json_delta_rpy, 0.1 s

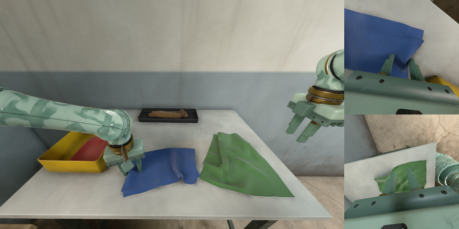R 507 -401 994, 0 -1 -100, -100 0 0, 29. L 475 143 853, 1 -5 -100, -27 96 -5, 40. Base. Head 0 32. Camera 225 0 1243, 85 0 -52, 0 -100 0

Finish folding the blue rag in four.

{"left": {"position": {"x": 0.3, "y": -1.1, "z": 0.5}, "rotation": {"roll": -0.2, "pitch": 0.2, "yaw": 0.0}, "grip": 0.32}}
